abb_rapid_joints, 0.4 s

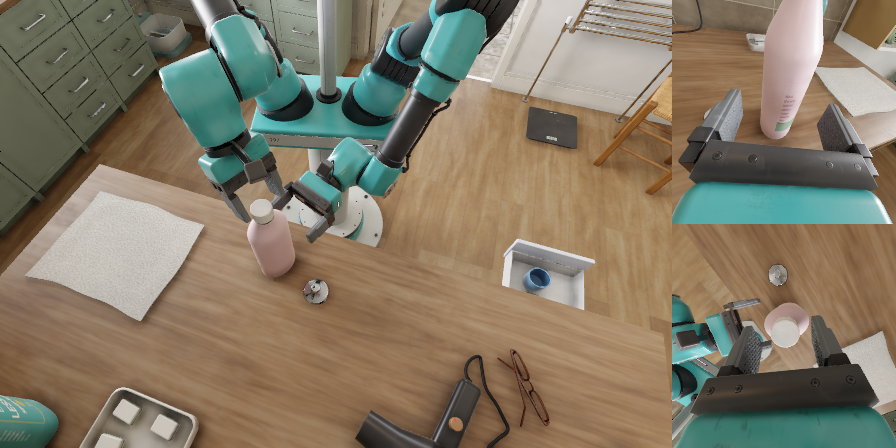R joints -26 28 90 -12 48 159, 650 -50 423, 29 31 -91, 77 -64 3, 62. L joints -7 38 124 151 56 -8, 600 -13 282, 81 -58 -11, -58 -81 1, 94. Camera 982 107 913, -52 -4 -86, -8 100 0
T_ROB_R: MoveAbsJ [-26.3,27.8,90.1,-11.6,47.8,159.3], vmax, fine, tool0;
T_ROB_R: g_MoveTo 62.4;
T_ROB_L: MoveAbsJ [-7.3,38.0,124.2,151.2,56.5,-7.6], vmax, fine, tool0;
T_ROB_L: g_MoveTo 94.0;

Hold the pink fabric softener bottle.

T_ROB_R: MoveAbsJ [-28.1,33.2,79.0,-15.2,68.9,157.7], vmax, fine, tool0;
T_ROB_L: MoveAbsJ [-10.1,42.9,115.4,153.5,52.6,-6.6], vmax, fine, tool0;
T_ROB_L: g_MoveTo 81.9;
